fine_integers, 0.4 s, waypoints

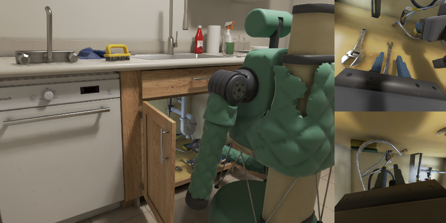R 803 -124 93, 92 13 -38, -25 93 -27, 20. L 648 -23 48, 92 1 -40, 0 -100 -1, 35. Base. Camera -659 986 906, 82 -50 -28, -52 -85 1
80333,-12362,9311,-4281,19130,-1013,2001,64784,-2295,4813,-26242,-10,-17152,3489,0,0,0

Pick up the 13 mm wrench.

80332,-12356,9311,-4275,19133,-1009,2001,64370,-2371,4721,-26280,-123,-17099,3489,-15,-10,0
